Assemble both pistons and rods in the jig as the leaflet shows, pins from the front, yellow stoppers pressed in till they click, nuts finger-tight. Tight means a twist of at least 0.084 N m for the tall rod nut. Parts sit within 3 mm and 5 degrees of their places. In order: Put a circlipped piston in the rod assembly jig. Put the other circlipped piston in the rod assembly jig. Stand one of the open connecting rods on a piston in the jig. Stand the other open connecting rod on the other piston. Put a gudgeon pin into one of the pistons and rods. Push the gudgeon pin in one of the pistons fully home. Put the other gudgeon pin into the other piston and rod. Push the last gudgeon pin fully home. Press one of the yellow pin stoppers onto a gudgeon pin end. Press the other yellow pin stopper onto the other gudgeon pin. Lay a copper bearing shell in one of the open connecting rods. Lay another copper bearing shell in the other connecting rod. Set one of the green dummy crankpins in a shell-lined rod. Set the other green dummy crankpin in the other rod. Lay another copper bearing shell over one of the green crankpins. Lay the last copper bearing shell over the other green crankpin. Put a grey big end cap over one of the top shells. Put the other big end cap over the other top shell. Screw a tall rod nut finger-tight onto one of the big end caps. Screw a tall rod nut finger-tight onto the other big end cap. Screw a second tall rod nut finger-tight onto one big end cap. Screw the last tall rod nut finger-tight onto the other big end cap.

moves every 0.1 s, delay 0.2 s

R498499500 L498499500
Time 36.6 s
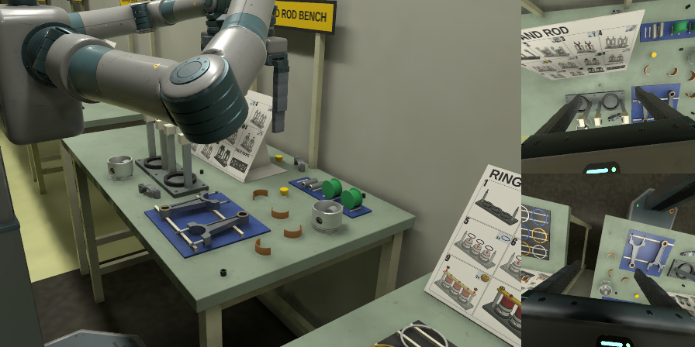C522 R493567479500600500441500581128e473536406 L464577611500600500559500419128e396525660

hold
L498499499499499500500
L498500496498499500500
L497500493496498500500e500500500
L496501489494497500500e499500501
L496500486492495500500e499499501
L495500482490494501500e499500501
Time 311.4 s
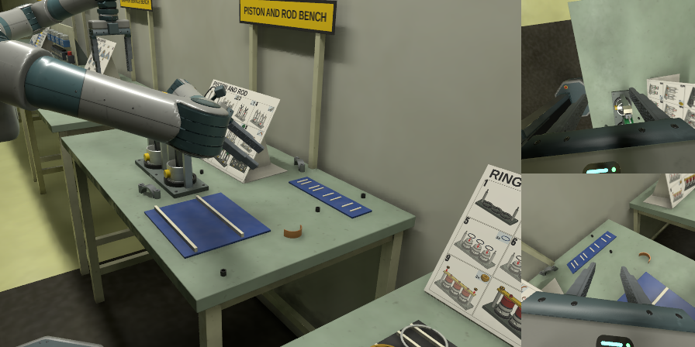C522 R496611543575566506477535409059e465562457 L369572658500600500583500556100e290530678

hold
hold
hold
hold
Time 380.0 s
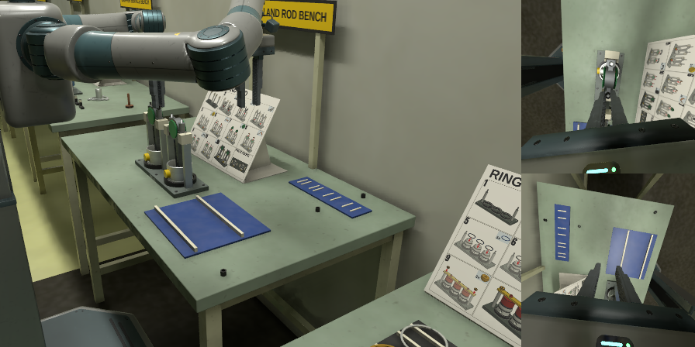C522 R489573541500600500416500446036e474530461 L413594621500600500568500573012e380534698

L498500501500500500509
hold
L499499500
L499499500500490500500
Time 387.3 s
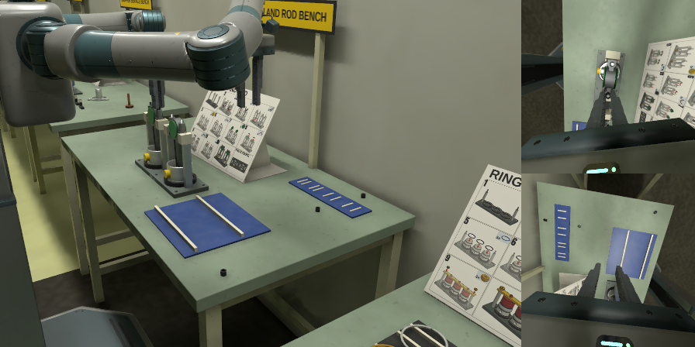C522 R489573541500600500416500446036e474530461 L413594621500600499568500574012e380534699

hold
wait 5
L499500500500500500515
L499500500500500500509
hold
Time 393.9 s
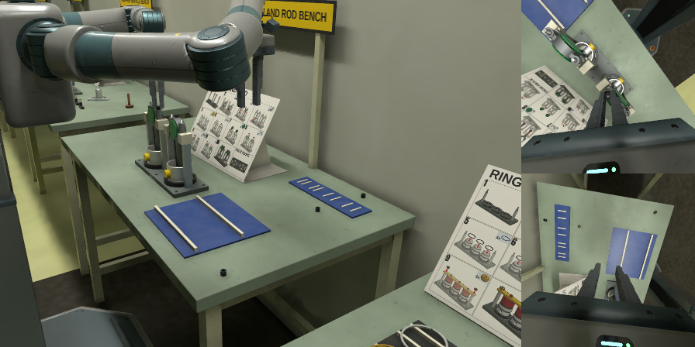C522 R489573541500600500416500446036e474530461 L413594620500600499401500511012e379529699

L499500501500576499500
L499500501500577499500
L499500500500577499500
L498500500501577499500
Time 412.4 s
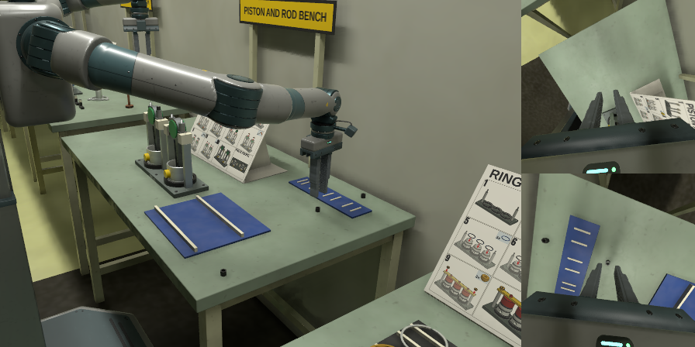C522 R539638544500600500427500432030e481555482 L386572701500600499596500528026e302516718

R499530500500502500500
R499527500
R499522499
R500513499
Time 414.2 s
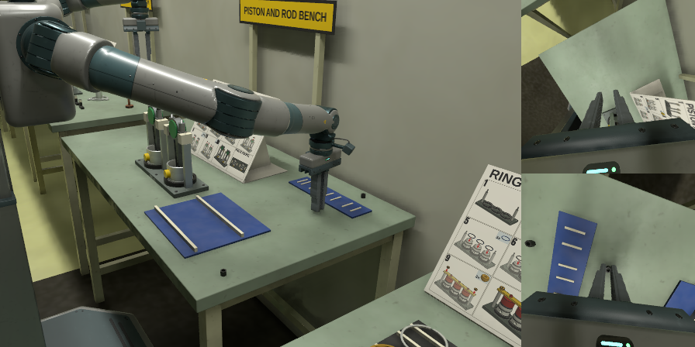C522 R539649544501600500425500433012e480561485 L386573701500600499596500528026e302516718

R479445508500484500500e502475488
R467441514500475501500e501474487
R454443520500465501500e500473486
R445448524500459501500 Le503495499
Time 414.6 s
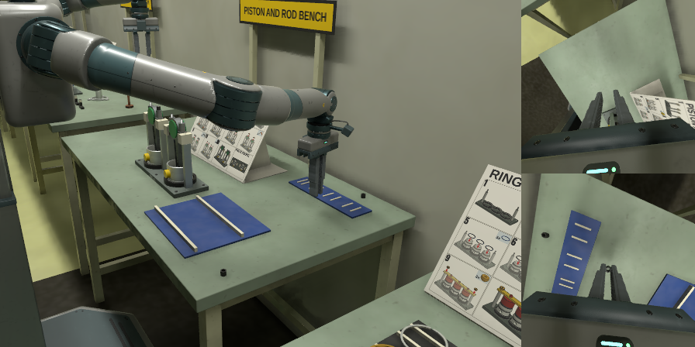C522 R534634546501600500435501424012e480554480 L386572701500600499596500528026e302516718

R441456526500455501500
R440463526499454501500
R440469526499453501500
R441473525499453501500
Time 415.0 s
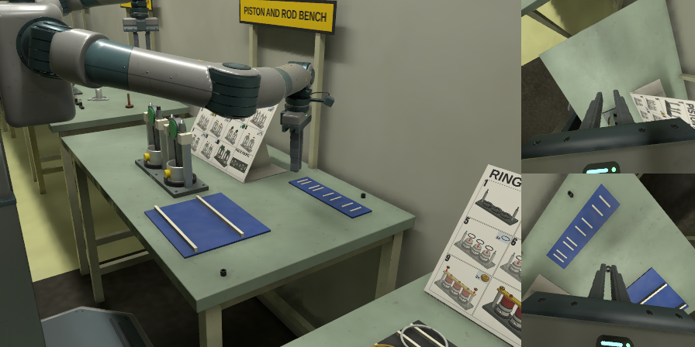C522 R518619553501600500473501404012e480547476 L386572701500600500596500528026e302515718

R443475526500452501500
R444477525500452501500
R445478525500452501500
R446478524500453501500
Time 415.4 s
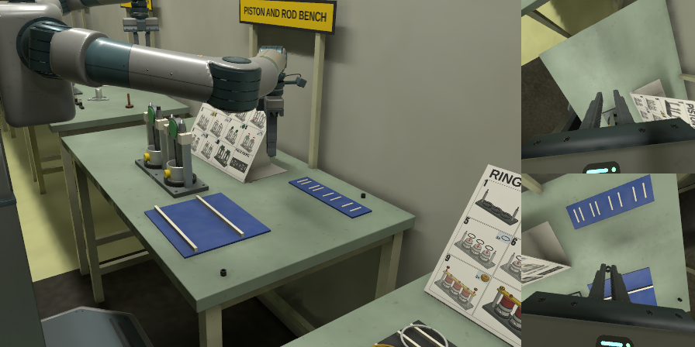C522 R501611561501600500523500403012e481545478 L386572701500600499596500528026e302515717

R446477524500453501500e508489523
R446477524500453500500
R445477524500453500500
R444477524500453500500
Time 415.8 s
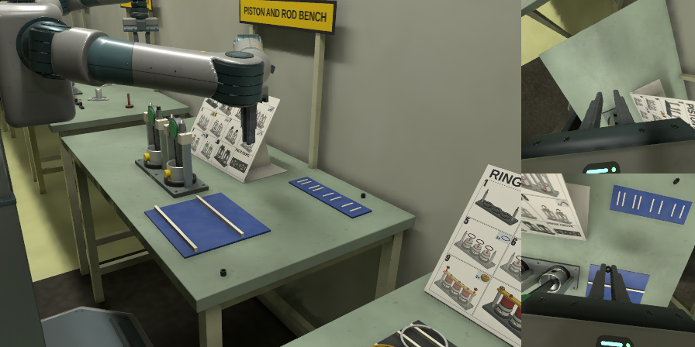C522 R485605568501600500567500425012e483542483 L386573701500600499596500528026e302515717

R443476525499453501500
R441476526499453501500
R438474528499453501500
R435473529500454500500
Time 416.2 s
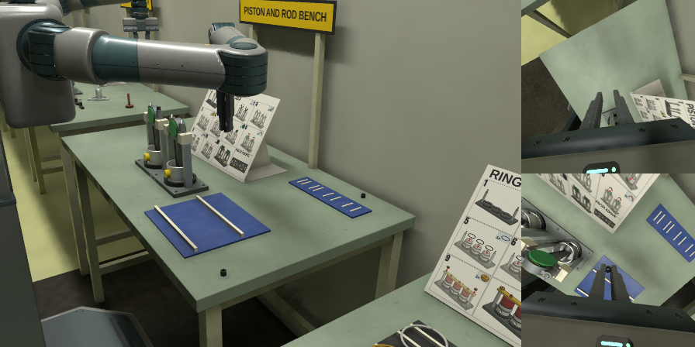C522 R467598576501600500594499467012e486539494 L386572701500600500596500528026e302515717

R433473529500457500500
R434474529500461500500
R438478527500469501500
R444482526500477501500
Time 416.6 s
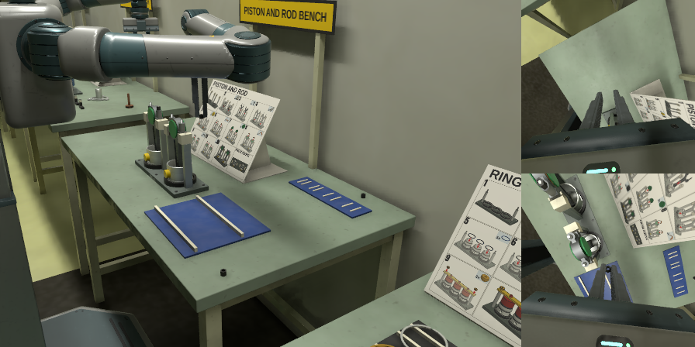C522 R448590585501600500599499513012e487535512 L386573701500600499596500528026e302515717

R452489524500486501500e495487554
R461496520e494493546
R474504515
R486509510
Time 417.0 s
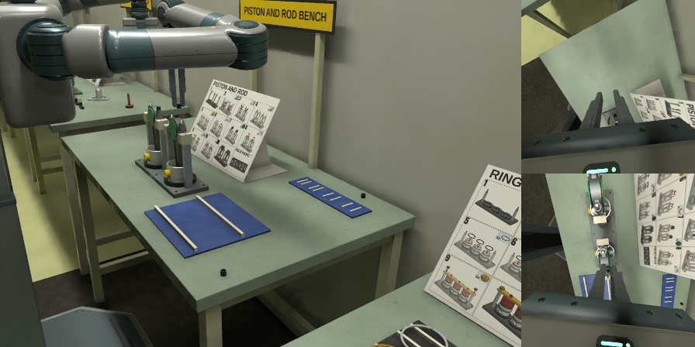C522 R433585592501600500595499532012e486532526 L386573701500600499596500528026e302515717

R495509505
hold
hold
hold
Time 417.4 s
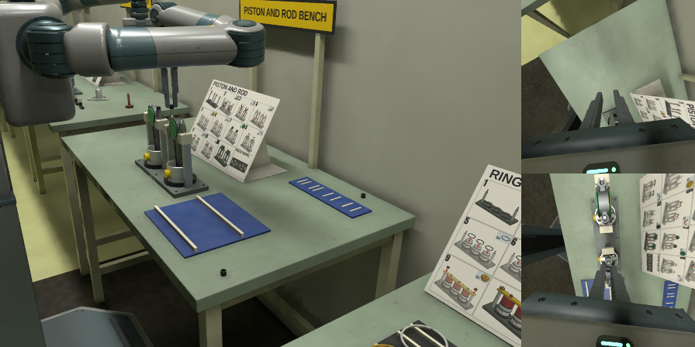C522 R429588596500600500594500533012e485532534 L386573701500600499596500528026e302515718

hold
hold
hold
hold
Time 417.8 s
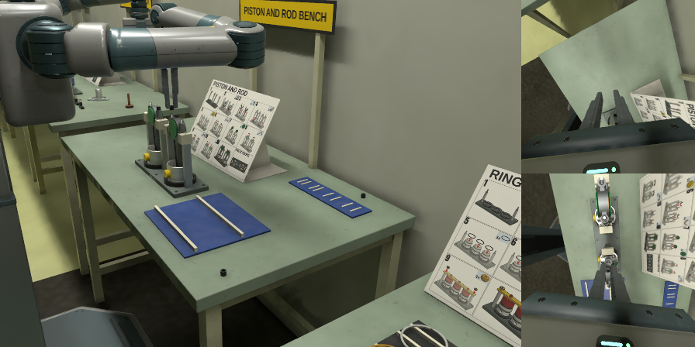C522 R429588596500600500594500533012e485533534 L386573701500600499596500528026e302515718

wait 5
R500500498
hold
hold
hold
R499502500
R499504501
R498505502
R498505503
R498505503
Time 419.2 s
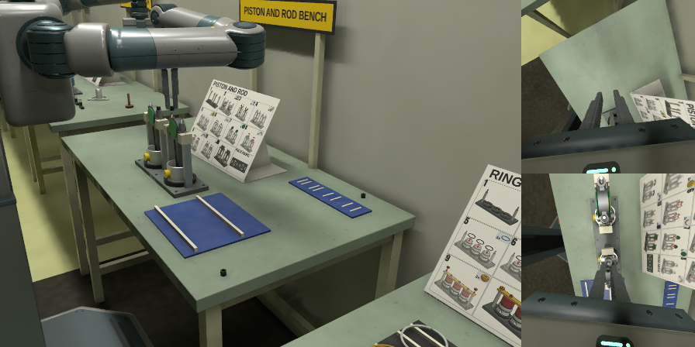C522 R429589596500600500594500533012e485533534 L386573701500600499596500528026e302515718

R499505502
R499506501
R499506500
R499506499
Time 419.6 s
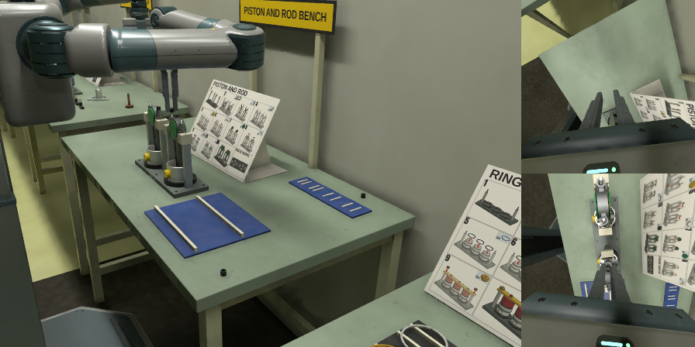C522 R428591597500600500594500533012e485534536 L386573701500600499596500528026e302515718

R500506498
R500506498
R500506498
hold
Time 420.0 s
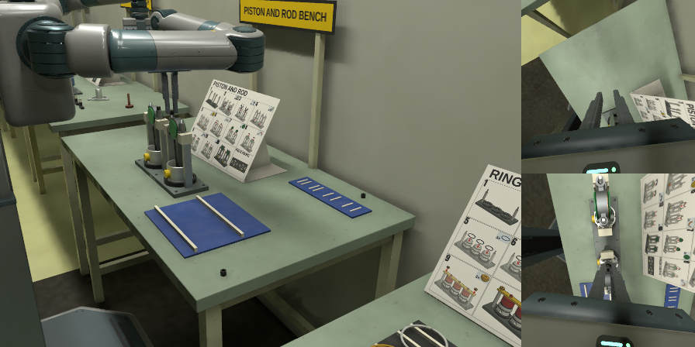C522 R428593598500600500594500533012e485536536 L386573701500600499596500528026e302515718

hold
hold
hold
hold
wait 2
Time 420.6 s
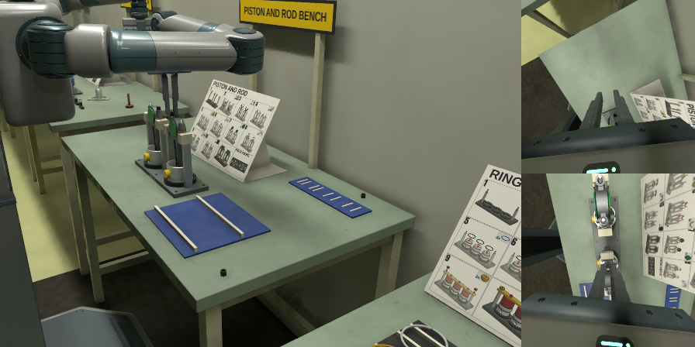C522 R428594598500600500594500533012e485537536 L385573701500600499596500528026e302515718

R500502498500522500500
R500502498500544500500
R500502498500564500500
R500502498500572500500
R500502498500576500500
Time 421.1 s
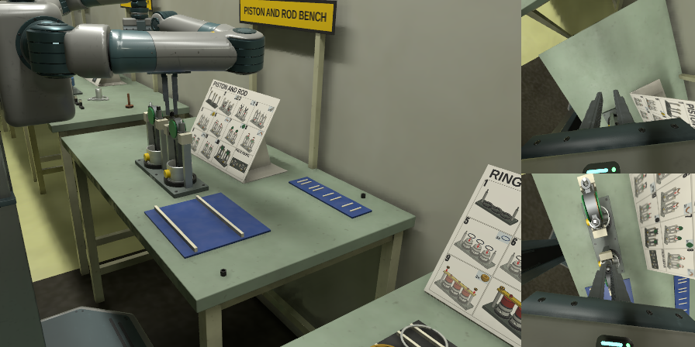C522 R428594598500600500600500501012e485536536 L385573701500600499596500528026e302515718

R500502497500577500500
R500502497500577500500e500495500
R500502497500577500500
R500502498500577500500
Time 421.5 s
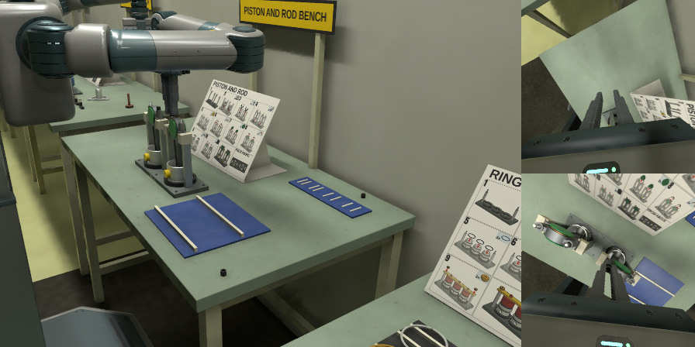C522 R428594598500600500577500437012e485536536 L385573701500600499596500528026e302515718

R500502498500577500500
R500502498500577500500
R500502498500577500500
R500502497500578500500
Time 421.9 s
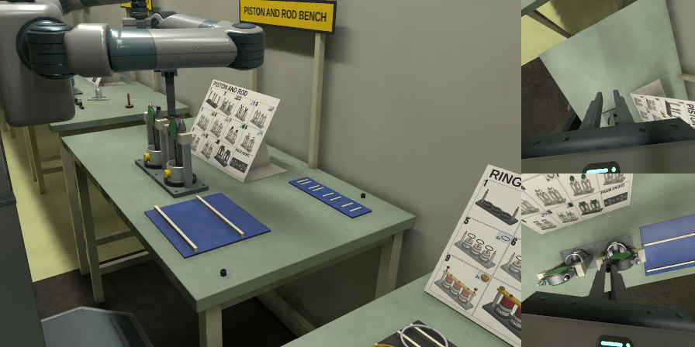C522 R428594598500600500498500400012e485533535 L385573701500600499596500528026e302515717

R500502497500578500500
R500502497500578500500
R500502498500577500500
R500502498500577500500e500496500
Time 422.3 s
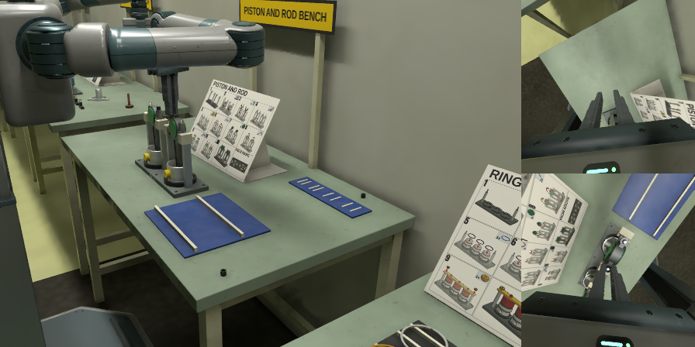C522 R428594598500600500426500433012e485532535 L385573701500600499596500528026e302515717

R500502498500577500500
R500502498500577500500
R500502498500577500500
R500502498501577500500
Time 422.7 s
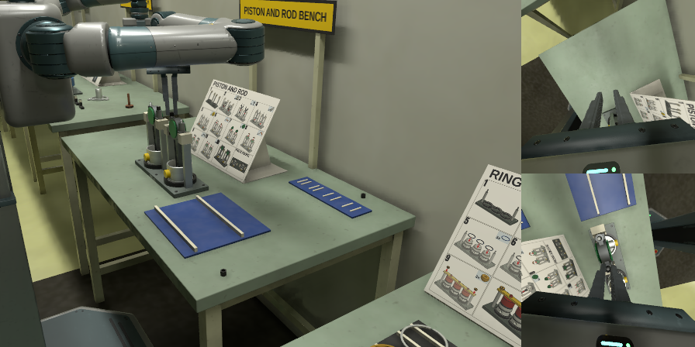C522 R428594598500600500400500507012e485531535 L385573701500600499596500528026e302515717

R500502498501578500500
R500502498501578500500
R500503498500578500500e500496500
R500503498500577500500
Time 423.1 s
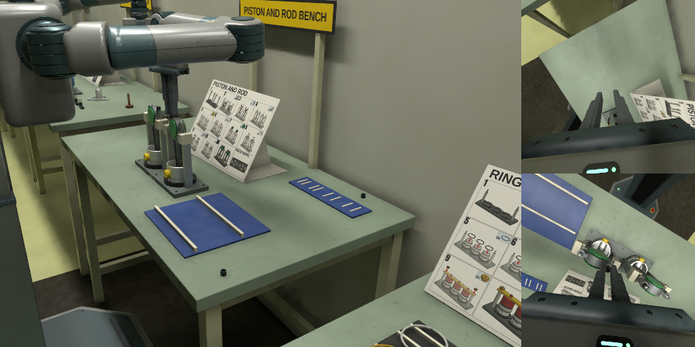C522 R428594598500600500428500570012e485530535 L385573701500600499596500528026e302515717

R500503498500573500500
R500502498501555500500
hold
hold
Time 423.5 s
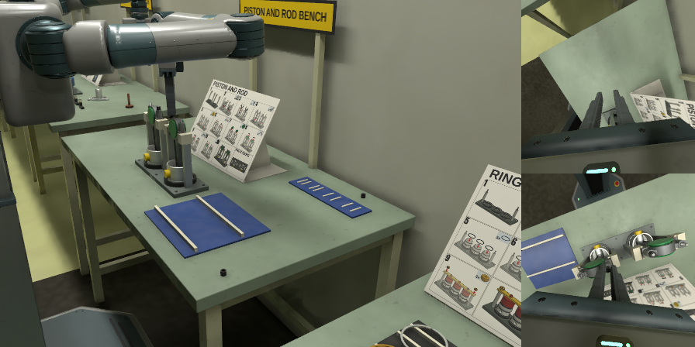C522 R428594598500600500506500600012e485528535 L385573701500600499596500528026e302514718

R500502498500506500500 L500499498
hold
hold
hold
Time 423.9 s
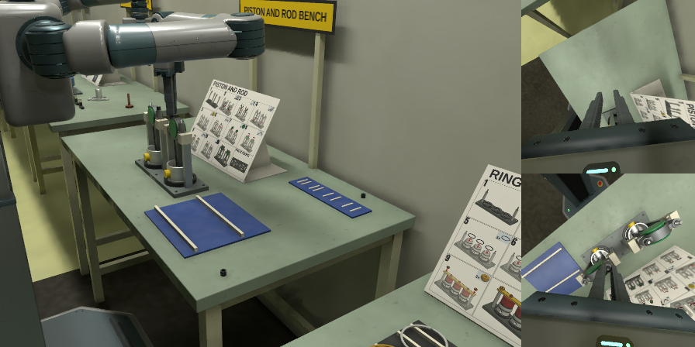C522 R428594598500600500519500598012e485527535 L386573701500600499596500528026e302515718

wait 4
R500499499
hold
hold
hold
R500500498500500500514
R500501498500500500509
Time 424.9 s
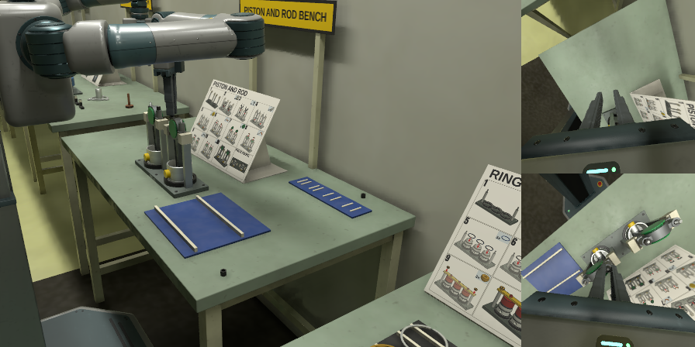C522 R428594598500600500519500598012e485527535 L386573701500600499596500528026e302515718

R500502497
hold
R499501498501497500500
R499500498501479500500
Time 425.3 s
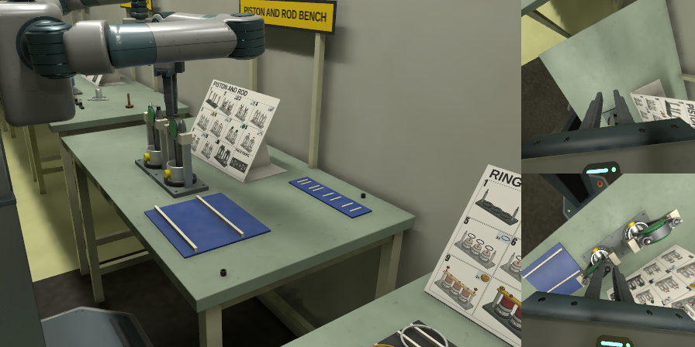C522 R428594598500600500519500598021e485528535 L386573701500600499596500528026e302515717

R499500499500456500500
R499499499500437499500
R500499499500427499500
R500499499500424499500
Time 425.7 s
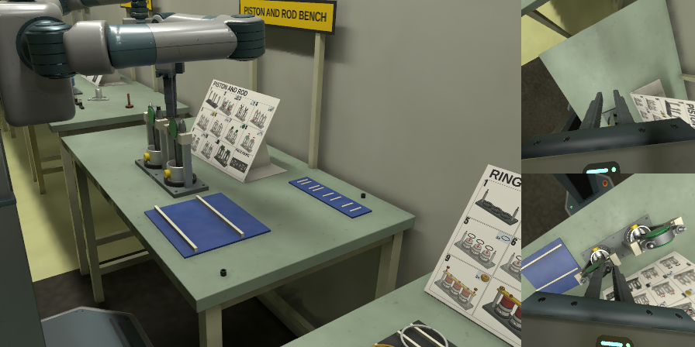C522 R428595598500600500503500600021e485528534 L386573701500600499596500528026e302515718

R500499498500422500500
R499499498500422500500
R499499498500421500500
R499499498500421499500
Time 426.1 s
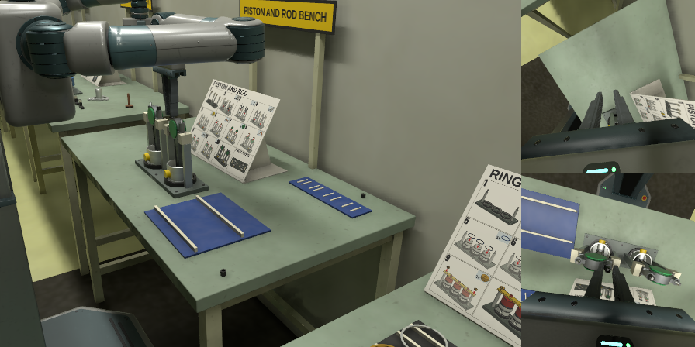C522 R428594598500600500425500566021e485531535 L386573701500600499596500528026e302515718

R500499498500421499500
R500499499500421499500e499502502
R500499499500421499500
R500499499500421500500
